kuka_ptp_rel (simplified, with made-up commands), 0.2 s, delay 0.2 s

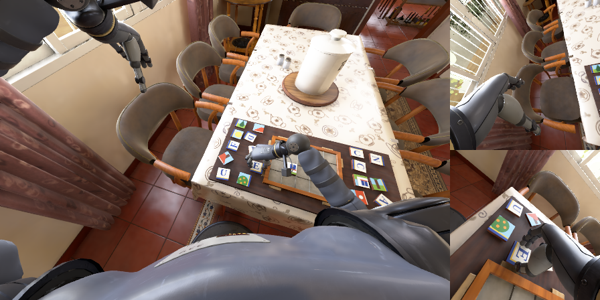R joints -4 35 -9 117 58 -75 -40, 393 -205 42, 0 0 -100, 47 88 0, 38, tips 15 15 124, 24 68 126, 6 70 126, -10 41 59, -22 41 54. L joints 97 38 -69 109 68 -98 64, 539 131 421, 0 0 -100, -100 0 0, 96, tips 15 12 123, 21 -106 124, 4 -106 125, -13 -107 122, -28 -104 102. Torso joints 715. Base. Camera 119 -12 653, 53 -10 -84, -18 -98 0

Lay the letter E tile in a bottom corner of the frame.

R: PTP_REL {A1 -0.15, A2 -0.11, A3 -0.17, A4 -0.34, A5 -0.16, A6 0.37, A7 -0.30}
R: GRIP(23.2)
L: PTP_REL {A1 -0.01, A2 0.06, A3 0.02, A4 0.03, A5 0.01, A6 0.02, A7 -0.01}
